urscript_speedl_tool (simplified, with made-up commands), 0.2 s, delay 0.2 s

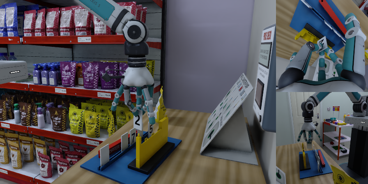R 0 215 671, 2 100 1, 71 -2 70, 2, tips 0 -8 146, 90 -29 145, 6 7 147, -6 7 147, -89 -29 146. Base. Camera 380, 0 22 98, 100 0 0

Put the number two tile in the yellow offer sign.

speedl(in_tool([-0.005, 0.077, -0.012, -0.03, -0.07, 1.67]), a=5)
rq_move(255)
set_thumb([0.000, 0.000, 0.000])
set_index([0.000, 0.000, 0.000])
set_middle([0.000, 0.000, 0.000])
set_ring([0.000, 0.000, 0.000])
set_little([0.000, 0.000, 0.000])
set_base([0.000, 0.000, 0.00])
